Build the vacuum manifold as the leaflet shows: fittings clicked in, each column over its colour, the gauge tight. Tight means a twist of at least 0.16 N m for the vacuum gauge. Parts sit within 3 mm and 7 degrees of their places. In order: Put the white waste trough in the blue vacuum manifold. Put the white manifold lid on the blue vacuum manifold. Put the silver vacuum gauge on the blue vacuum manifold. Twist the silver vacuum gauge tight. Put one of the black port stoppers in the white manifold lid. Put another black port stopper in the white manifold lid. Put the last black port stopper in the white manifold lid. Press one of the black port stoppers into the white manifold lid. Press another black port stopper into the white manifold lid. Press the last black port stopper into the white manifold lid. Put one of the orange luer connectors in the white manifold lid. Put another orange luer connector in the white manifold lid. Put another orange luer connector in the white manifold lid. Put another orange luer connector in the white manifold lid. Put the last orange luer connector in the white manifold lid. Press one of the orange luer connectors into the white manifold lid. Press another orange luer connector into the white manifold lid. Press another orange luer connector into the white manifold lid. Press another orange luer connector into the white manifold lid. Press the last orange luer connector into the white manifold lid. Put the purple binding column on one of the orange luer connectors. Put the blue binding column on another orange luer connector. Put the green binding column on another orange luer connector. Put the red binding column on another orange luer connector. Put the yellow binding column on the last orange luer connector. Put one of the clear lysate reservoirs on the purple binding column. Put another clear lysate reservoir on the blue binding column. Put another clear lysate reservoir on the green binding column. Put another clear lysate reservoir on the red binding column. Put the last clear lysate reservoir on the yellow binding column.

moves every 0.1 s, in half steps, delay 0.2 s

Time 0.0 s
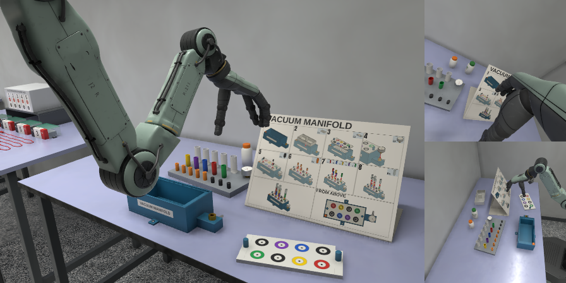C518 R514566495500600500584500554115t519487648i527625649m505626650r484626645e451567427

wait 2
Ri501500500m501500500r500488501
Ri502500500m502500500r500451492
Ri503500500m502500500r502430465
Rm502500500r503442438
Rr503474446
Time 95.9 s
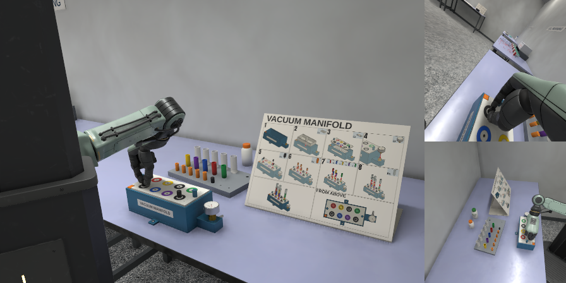C518 R440607507496600505430494571003t520541648i522571649m508554576r487552567e402556430

Rt500497500i499503500
R500494500t500493500i499506500m500499503r500498503
R500478500i499506500m500500505r500497507
R503462500500502500500m500499509r500497508
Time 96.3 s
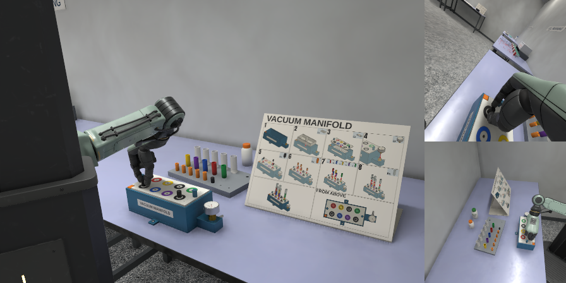C518 R439607507496600505430494571007t520537648i521574650m508554576r487552568e402556430

R514456508500510500500m500499508r500498507
R525460518500520500500i500501500m500501505r500499505
R529476522500530500500m500500503
R529490519500534500500m500500503r500500502
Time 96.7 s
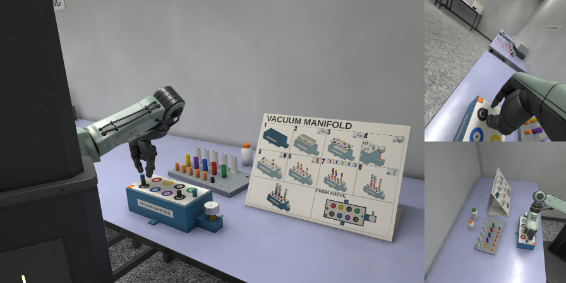C518 R442598509497600505436494576013t520533648i521578650m508553586r487548577e403556431

R527496518500536500500m500500502
R527498518500538500500m500500502
R527500518500538500500
R527502518501536499500
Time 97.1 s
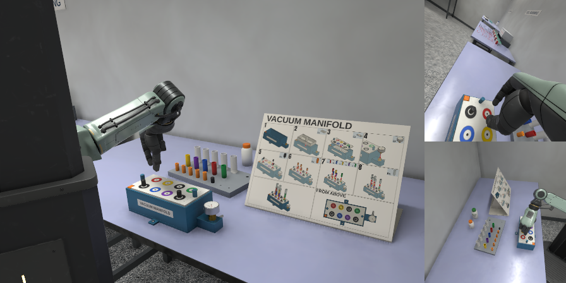C518 R449597514497600505459494591014t520533648i521579650m508553588r487548579e402556431

R526502519501536499500
R527502518501536499500
R527502518501536499500
R526502519501536499500
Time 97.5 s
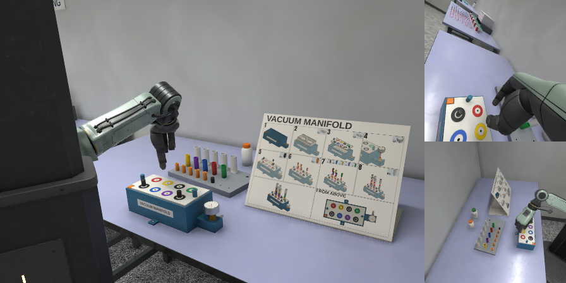C518 R455597518499600506486494599013t520533648i521579650m508552589r487548579e401556429

R526502519501536499500
R526504519500538500500
R526504519500538500500
R527504518500536497500
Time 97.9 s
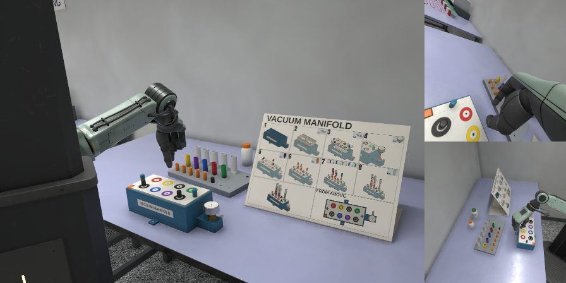C518 R460598521500600506511494599013t520533648i521579650m508552589r487548579e400556429

R527504518500536497500
R526504519501536499500
R526506519501536499500
R526506519501536499500
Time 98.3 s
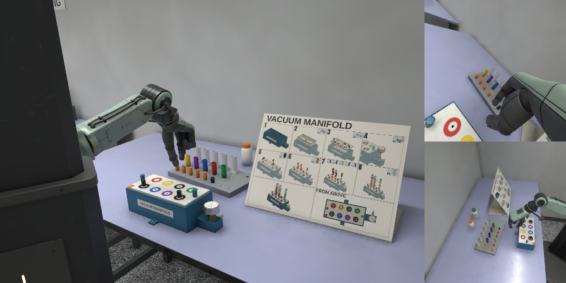C518 R467599526503600506542494591013t520533648i521579650m508552589r487548579e401556430

R526506519501536499500
R527506518499536499500
R529506519499538499500
R526506519500538500500
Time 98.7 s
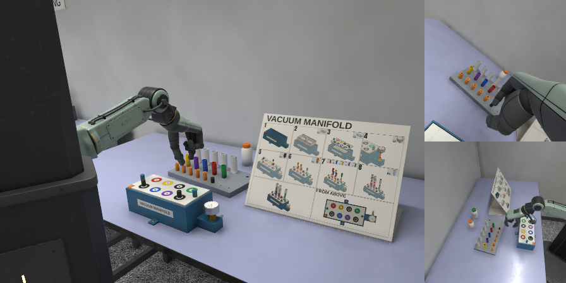C518 R473600530504600505562493578013t520533648i521579650m508552589r487548579e402556432

R526506519501536499500
R526508519501536499500
R526508519500536500500
R526508519499536499500
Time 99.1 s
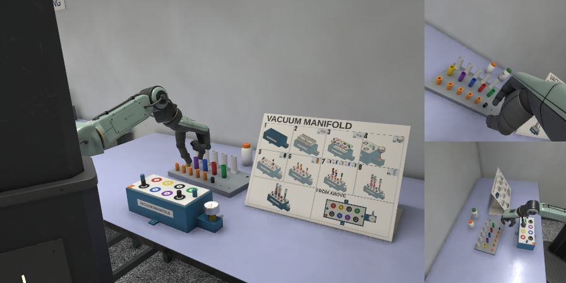C518 R479602534506600504582493557013t520533648i521579650m508552589r487548579e405555438

R526510519499536499500
R525512518500536500500
R525512518501538499500
R526514516501536499500
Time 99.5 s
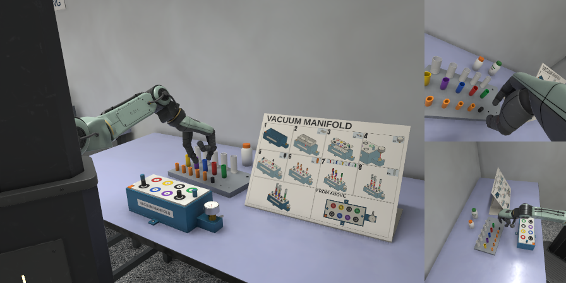C518 R485604538506600502595493529013t520533648i521579650m508552589r487548579e411552450

R523522516500528500500
R520526514499520499500
R513524510499512499500
R504520504500504500500
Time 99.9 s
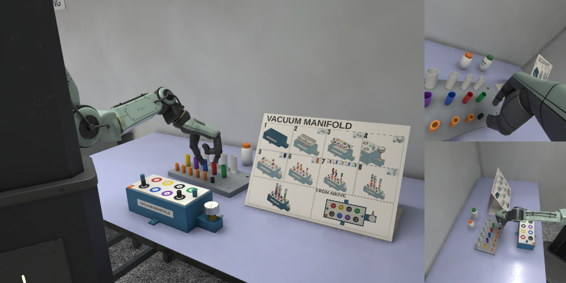C518 R491609542507600500599493507013t520533648i521579650m508552589r487548579e415549460

R500510500
hold
hold
R499520499
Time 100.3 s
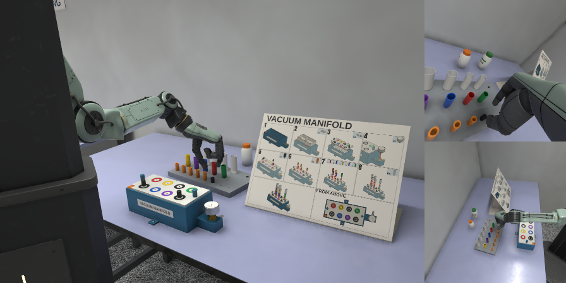C518 R491611542507600500600493505013t520533648i521579650m508552589r487548579e416548461

R497538497
R498544496
R499542499
R499536499
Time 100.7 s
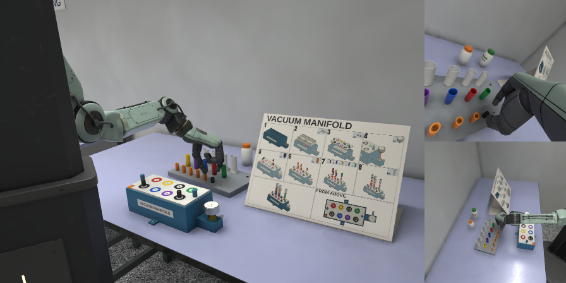C518 R491617542507600500600493505013t520533648i521579650m508552589r487548579e416548461

R499524499
R500510500
hold
hold
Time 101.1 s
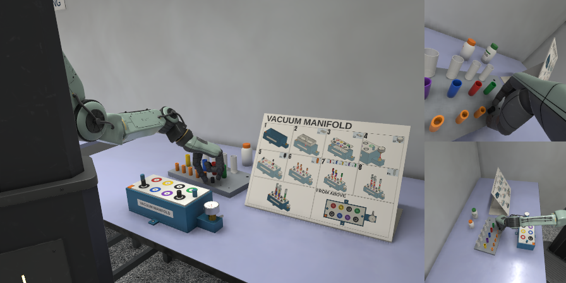C518 R491624542507600500600493505013t520533648i521579650m508552589r487548579e417547462

R500500500
Ri500499500
R501500501t500504500i500496500
R503500503t500507500i501492500
R504500501t500510500i501491500
Rt500502500i500497499
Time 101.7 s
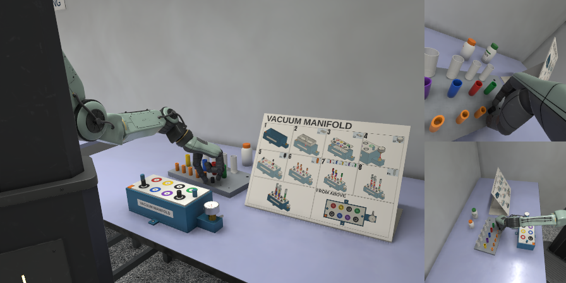C518 R491624542507600500600493505010t520535648i521577650m508552589r487548579e417547463

Rt500498500i499500500
Rt500502499i500496499
Rt501510497i502489497m500500497r500501497
Rt502516496i503484495m500500496r500500496
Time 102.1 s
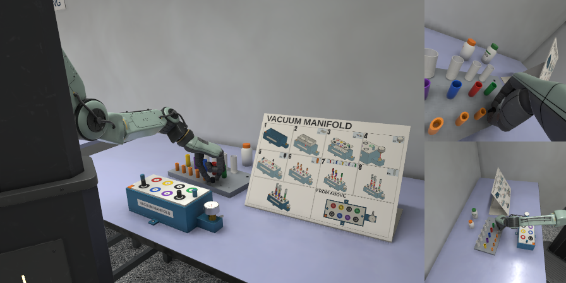C518 R492624542507600500600493505004t520539648i521572650m508552589r487548579e417547463

Rt501515496
Rm500500496r500500497
Rm500500496r500500497
Rt502514496m500500496r500500497
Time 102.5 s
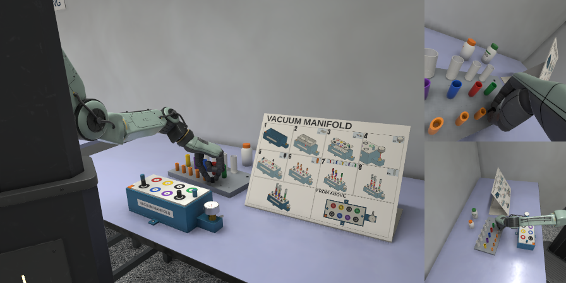C518 R492624542507600500600493505000t519542648i522569650m508553585r487548575e417547463

R500496500m500500496r500501497
R500482500m500500496r500501497
R499464499500498500500
R491452489500492500500m500501497r500501497
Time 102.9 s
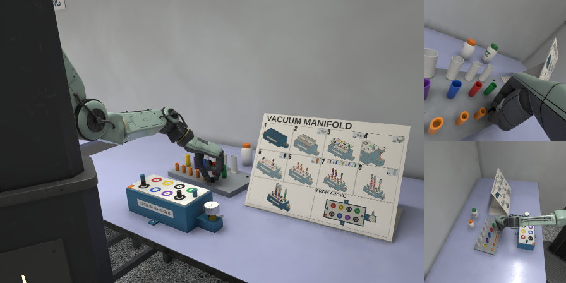C518 R492623542507600500600493505000t519542648i522569650m508553580r487549571e417547463

R485450475500484500500
R481460465500474500500
R478470462500468500500t503514496r500502499
R475476460500466500500
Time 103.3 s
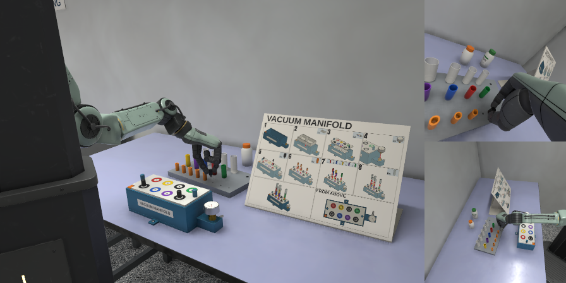C518 R490614540507600501599492512000t519542648i522569650m508554577r487550568e414550457

R476480458500464500500
R476482458500464500500
R475482457499466501500
R475484457499466501500
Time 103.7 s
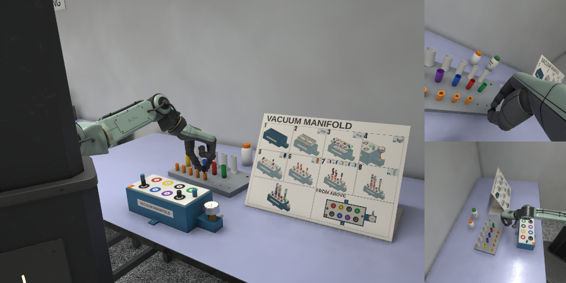C518 R484608530507600503591492540000t520542648i522569650m508554576r487552567e405555439

R475486457501466501500
R475488457501466501500
R475488457500466500500
R475488457500466500500
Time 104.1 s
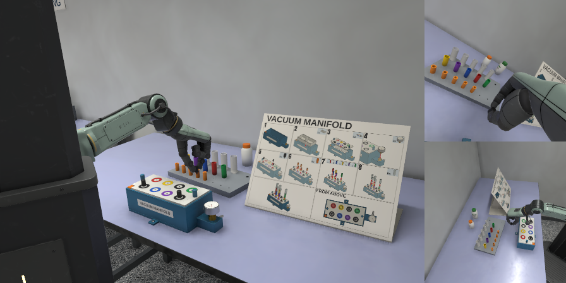C518 R479605521506600505580493560000t520542648i522569650m508554576r487552567e400556430

R473488456500466500500
R473490456499466501500
R475492457499466501500
R479498461500470500500
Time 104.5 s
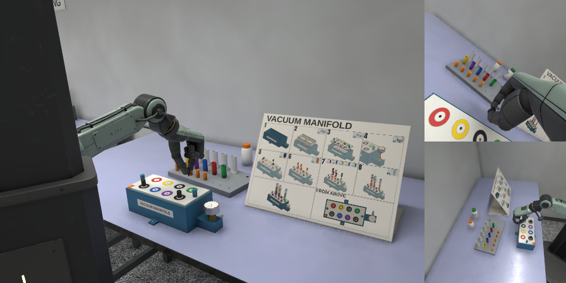C518 R472601510505600506559492580000t520542648i522569650m508554576r487552567e392556422

R479504467500478500500
R488508481499488501500t504514495m500500499
R497512492
R501510499
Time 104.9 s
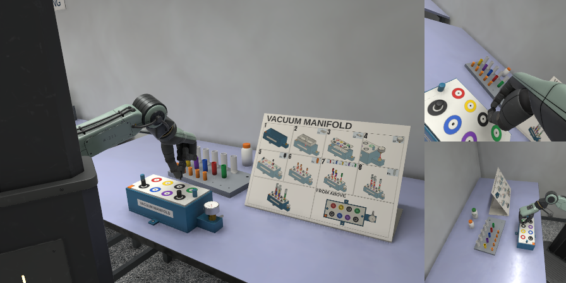C518 R467601503504600507542492590000t520542648i522569650m508554576r487552567e388556419

R500504500
hold
hold
R500504500500500497500
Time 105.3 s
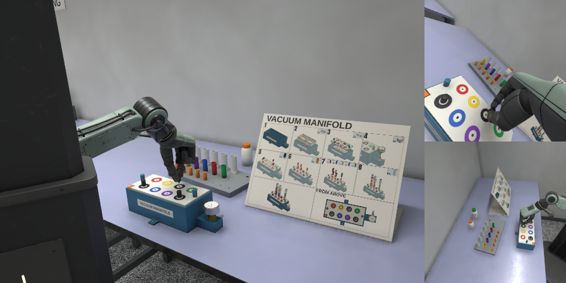C518 R467603502503600507541493591000t521542648i522569650m508554576r487552567e388556420

R500510500500500494500
R499512501
R500510500
R500508500
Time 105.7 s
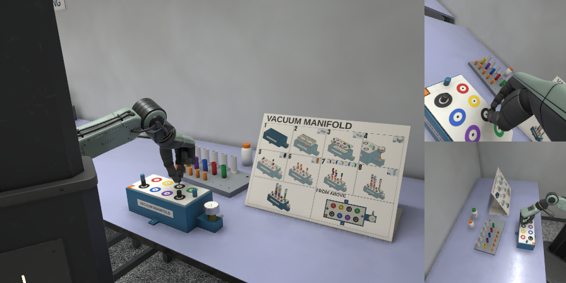C518 R467604502505600507541492591000t521542648i522569650m508554576r487552567e387555419

R500508500
R500510500
R499510499
R499506499
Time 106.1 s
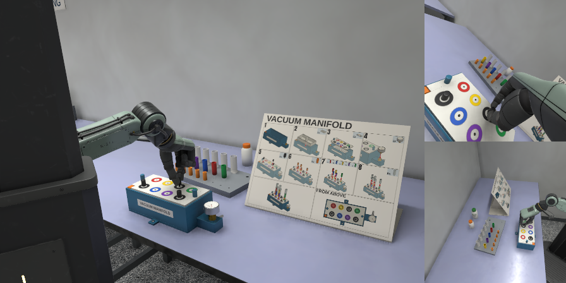C518 R467606502505600507541492591000t521542648i522569650m508554576r487552567e387555419

R500504500
hold
R500500500
hold
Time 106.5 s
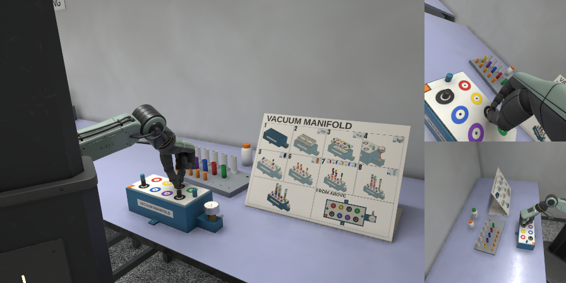C518 R467607502505600507541492591000t521542648i522569650m508554576r487552567e387555419

hold
Rt501507498i501493498
R500502500t500501500i500499500
Rt500499500i500501500
R500500500
Rt500499500i500501500
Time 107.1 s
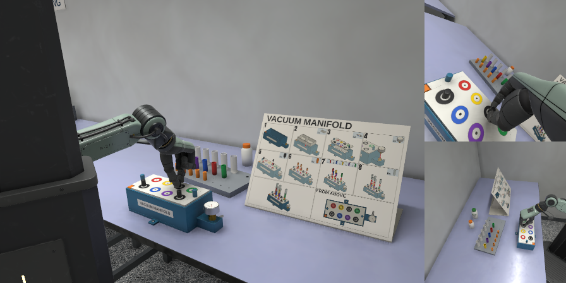C518 R467607502505600507541492591003t521540648i522571650m508554576r487552567e387555419

R500498500t500499500
Rt500495500i499505500m500500501r500500501
R500496500t500493500i499508500m500500502r500498505
R500486500t499495500i498506500m500499509r500499506
R500478500i499503500m500499506r500499506
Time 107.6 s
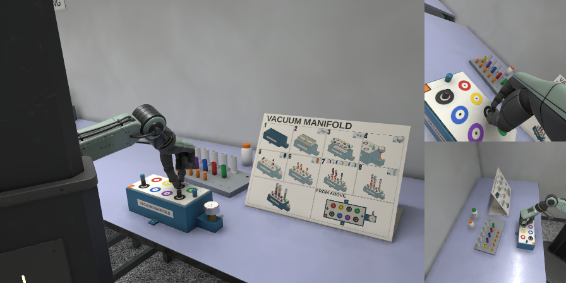C518 R467607502505600507541492591008t521537648i522574650m508554576r487552568e387555419

R500474500i499501500m500499509r500499506
R500474500m499500506r500498505
R500484500m499500505r500498504
Rm500500503
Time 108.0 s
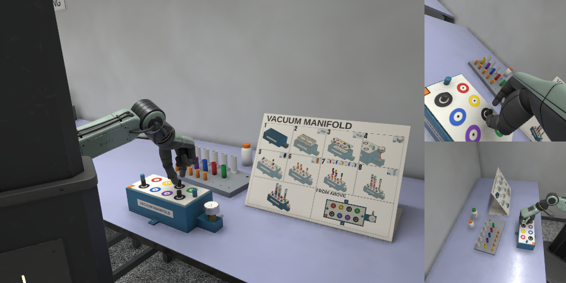C518 R467602502505600507541492591013t520533648i520579650m508552586r487550576e387555419

hold
hold
Rt500502501i501496500
Rt500504501i501495500
Rt500504500i501494500
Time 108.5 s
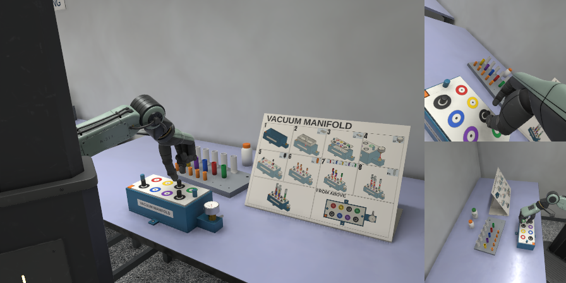C518 R467601502505600507541492591013t520534648i521578650m508552590r487548579e387555419

Rt500506500i500495500
Rt500505500i500495500
Rt499505500i500495500
Rt500505500i501494500
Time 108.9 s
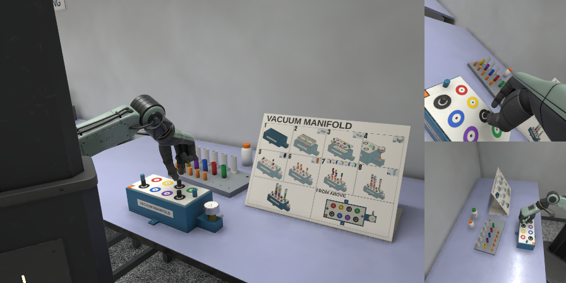C518 R467601502505600507541492591003t520540649i521571650m508552590r487548579e387555419

Rt500505500i501494500
Rt500505500i501494500
Rt500505500
R500502500500498500500t500502499
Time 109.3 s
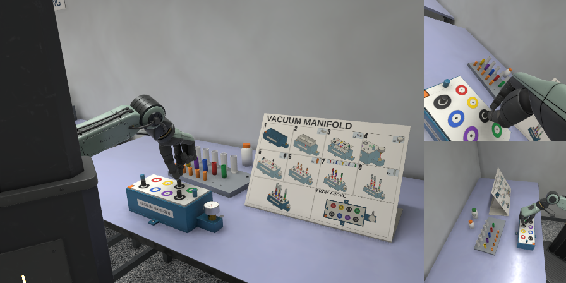C518 R467601502505600507541492591000t520546649i522565651m508552590r487548579e387555419

R500504503500494503500t500506498i501493498m500500498r500500499
R500506503499494504500t501510497i502489497m500499496r500500497
R501510501t500508498i501492498r500500496
R500518500t500504499i500496499m500500496r500500496
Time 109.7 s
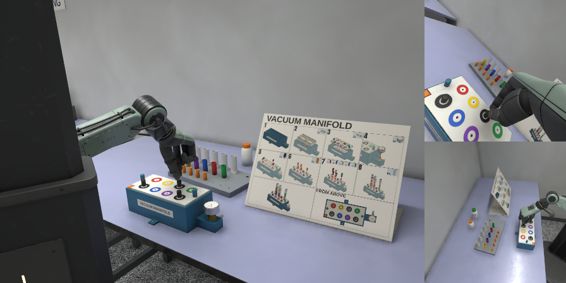C518 R467602502504600506538493592000t520548649i523562650m508552588r487548578e388556420

R500526500i500497499m500500496r500500497
R500532500t500503499i500498499m500501498r500501498
R499544499t501508498i501493498m500501499
R499548501t501510497i502489496m500501498r500501498
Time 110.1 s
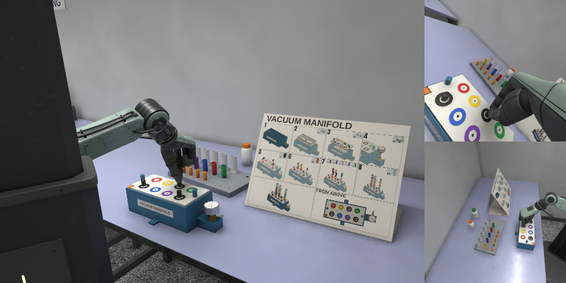C518 R468604503504600507538492592000t519548648i522563651m508552583r487548574e388556420

R499550501t501510497i502488496m500500496r500501497
R500538503t502510497r500501497
R500520503m500500496r500501497
R500504503
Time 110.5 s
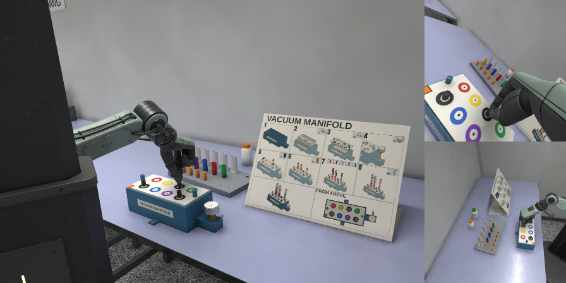C518 R467605502504600507538492592000t519550648i522563651m508552580r487550571e388556420

R499492501m500501498r500501498
R500484489m500502498
R502484469501498501500
R504488449r500501499
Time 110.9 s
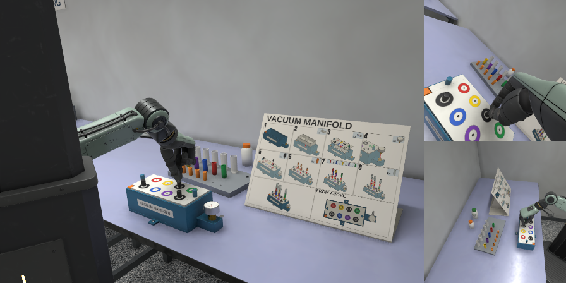C518 R467603502503600506538493592000t519549648i522562650m508554576r487551568e388556420

R507490440500498500500
R505494442500496500500
R504500449
R505508463
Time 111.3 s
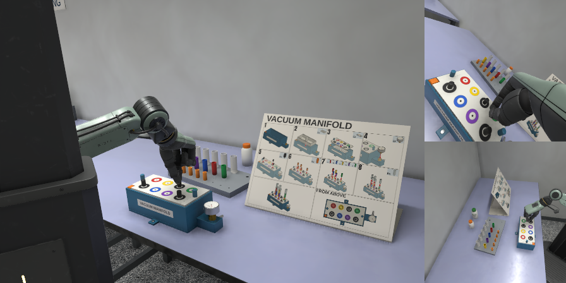C518 R468601490503600507536492593000t519549648i522562650m508555576r487552567e383555420

R502516480t501507498i501492497m500500499r500500499
R501524493t501503499i501496499m500499501r500499501
R500530497t501503499i501497499m500499503r500499503
R500532500m500499505r500498504
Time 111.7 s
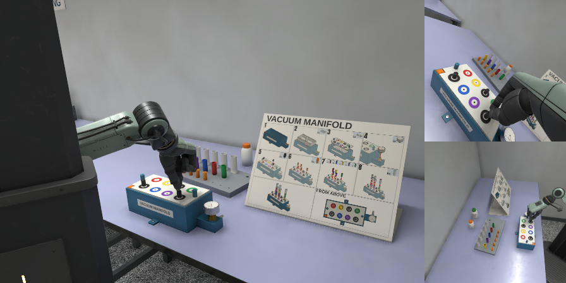C518 R469604484502600507536492593000t519549648i522563651m508554575r487552567e381555420

R497546500t501505498i501492497m500499504r500499504
R499550501t501506499
R499550501i501491497r500500501
R500540503t502507499i502490497m500501499r500500498
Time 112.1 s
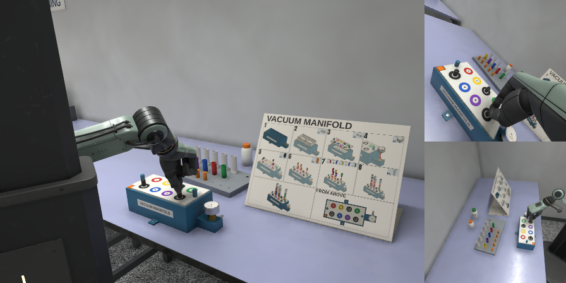C518 R469605484504600508536491593000t519550647i522563650m508553580r487550572e381555420

R500522503t502509498i502489496m500501497r500501497
R500506503i502488496
R499494501m500500497r500501498
R489486509500492500500
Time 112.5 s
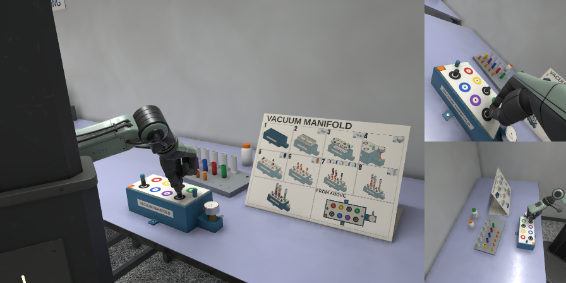C518 R469604484503600507536493593000t519550648i523563651m508554578r487551569e381555420

R471482522500482500500
R456484535500474500500i501488496r500500499
R446488543500468500500
R443488546500464500500
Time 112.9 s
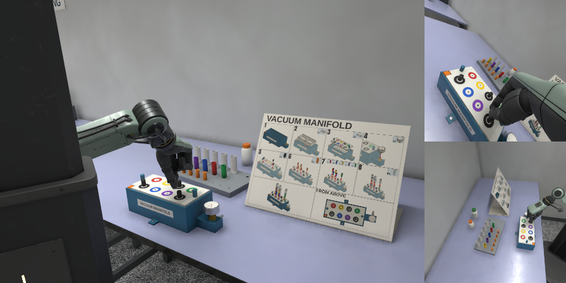C518 R463601489502600507525493597000t519550648i523563651m508554576r487551568e382555419

R440488546501464501500t501506498i501493498m500500501r500500501
R439492547501464501500m500500503r500499503
R439496547501462501500t501504499i501495499
R445502544501468501500t501502499i501497499m500499504r500499504
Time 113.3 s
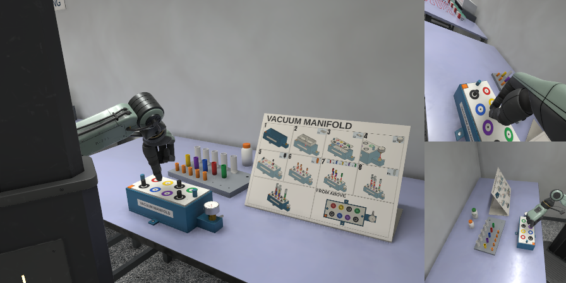C518 R450599499501600506498494600000t518549648i522562650m508553577r487551569e385555418

R453510538501476501500i501498499m500499505r500499504
R467518526501486501500t501502499m500499505r500499504
R483522512501494501500i500499500m500500504r500499503
R494526503t501503499i500501500m500500503r500499503
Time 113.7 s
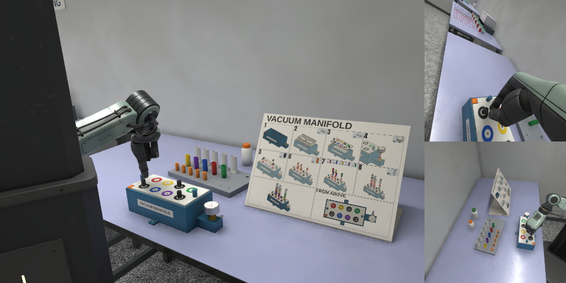C518 R440600506499600506480494598000t519547649i523561650m508552583r487550573e387555418

R500530500
R501532501t501504498i501498499m500500499r500501500
R500542500t501506498i500497499m500500499r500501499
R499546499t501511497i501493497m500500497r500501497
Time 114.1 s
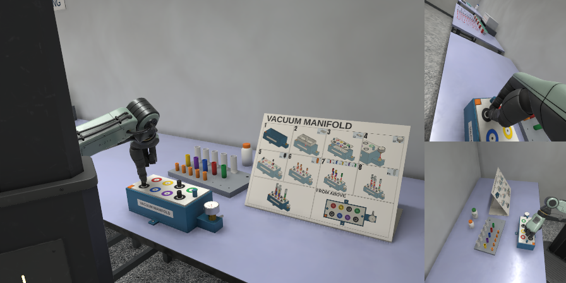C518 R439605507499600508478492597000t519546648i524560650m508552586r487549576e388555418

R499548499t502513497i501492497m500500496r500500497
R499536499t502513497r500500497
R504504507500500500500m500500496r500501497
R503504508500500500500t501511498i500494498m500500496r500501497
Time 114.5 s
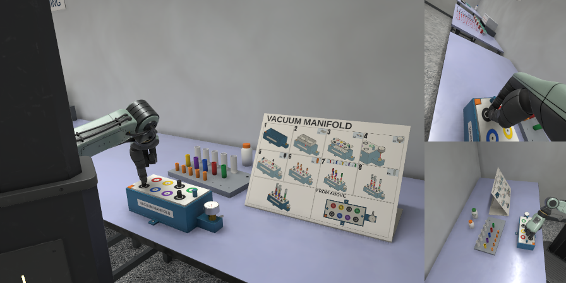C518 R439605507499600508478492597000t519547648i524560650m508552582r487550573e388555418

Rt501509498i500497499m500501498
Rt501508499i499499500m500500502r500500501
Rt501505499i499500500m500500505r500499504
Rt501507498i500498499m500500506r500498505
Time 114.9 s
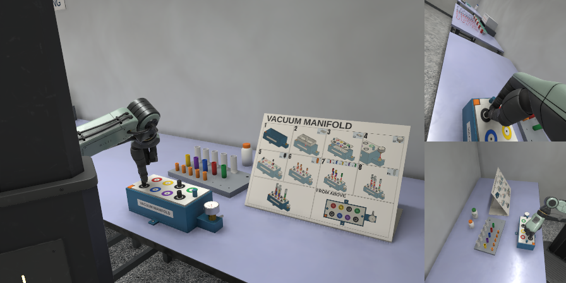C518 R440604508499600508478492597000t518547649i523561650m508553579r487550570e388556418

R500506503t502508498i501494498
R501504501t502513496i502490496m500500499r500500499
R500504500m500500496r500500497
R500502500t502512496
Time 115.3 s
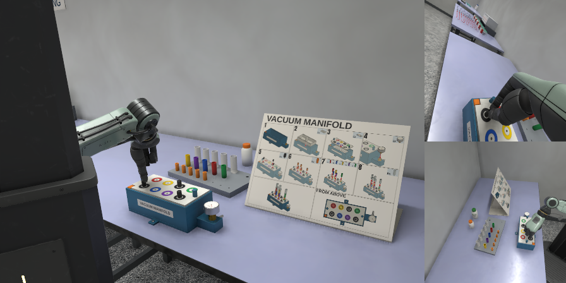C518 R440604508499600508478492597000t518548649i523562650m508553584r487549575e388556418

R500500500t502511496m500500496r500501497
R500496500t502509497i501492498m500500498r500501498
R500486500t502499499i500501500m500500503r500500502
R500478500t501488500i498512500m500500507r500499507
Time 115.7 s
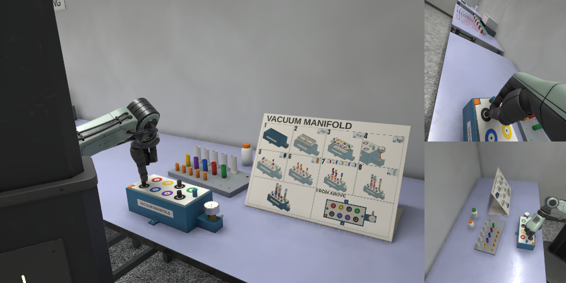C518 R440604508499600508478492597000t518550648i523563650m508553579r487550571e387555418

R500474500t501484500i497517500m500500507
R500478500i498514500m500500507r500500506
R501484501m500500504r500500503
R500490500
